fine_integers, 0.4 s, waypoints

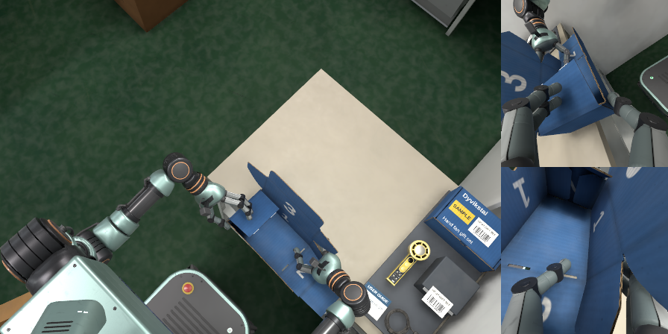R 502 -108 846, 15 81 -56, 93 7 36, 40, tips 0 -29 145, 12 28 147, -12 28 147. L 415 76 905, 10 -81 -58, -74 33 -59, 68, tips 0 43 146, 12 -41 147, -12 -42 147. Base. Camera 267 -115 2234, 21 19 -96, 69 -73 0
50216,-10753,84632,-14998,-19454,-11595,3972,0,-2869,14533,1151,2818,14690,-1152,2809,14658,41486,7588,90513,10977,-23151,12533,6792,0,4340,14563,1151,-4108,14690,-1151,-4214,14668,0,0,0

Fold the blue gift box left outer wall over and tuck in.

50270,-10772,83749,-15089,-19557,-11649,4329,0,-3446,14646,1152,2455,14563,-1151,2847,14657,41929,7968,89368,9237,-26129,9300,6646,0,4279,14618,1151,-4100,14697,-1152,-4184,14684,1,-3,0
